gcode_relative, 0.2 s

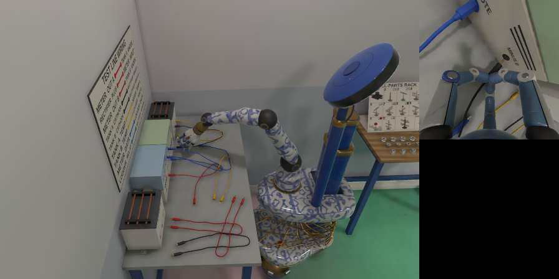R 650 -136 39, 62 -6 -78, 30 -90 31, 0, tips 0 -9 133, 6 3 130, -7 6 133. Base. Camera 474 1164 1134, 1 -78 -63, -100 1 -3

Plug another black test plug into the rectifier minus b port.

G91 G1 X4.5 Y-0.9 Z-0.9 A-0.2 B0.3 C-0.4 S0.0
